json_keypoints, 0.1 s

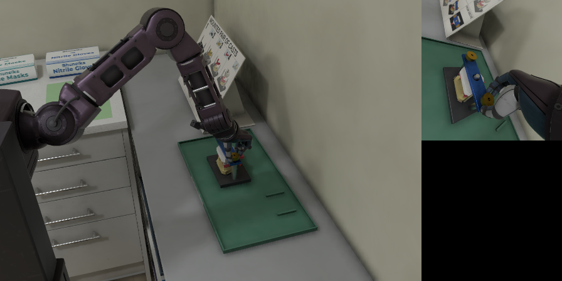R 235 -576 107, 0 -1 -100, 75 -66 1, 27, tips 13 19 105, 20 58 105, 5 58 105, -8 33 55, -18 33 50. Base. Camera -825 -430 903, 82 -6 -57, -9 -100 -3
{"arm": {"points": [235.1, -575.2, 226.5, 217.5, -560.7, 106.4, 252.9, -591.7, 106.7], "thumb": [12.5, 18.7, 104.6], "index": [20.3, 58.3, 105.4], "middle": [5.5, 58.4, 105.4], "ring": [-7.9, 33.5, 55.3], "little": [-18.2, 32.8, 50.1]}, "base": [0.0, 0.0, 0.000]}

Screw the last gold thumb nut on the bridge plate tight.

{"arm": {"points": [234.5, -574.7, 225.4, 216.1, -562.8, 105.4, 252.7, -586.3, 105.3], "thumb": [12.5, 17.4, 104.5], "index": [20.2, 52.4, 105.4], "middle": [5.5, 53.5, 105.4], "ring": [-7.9, 33.6, 55.6], "little": [-18.2, 32.9, 50.5]}}
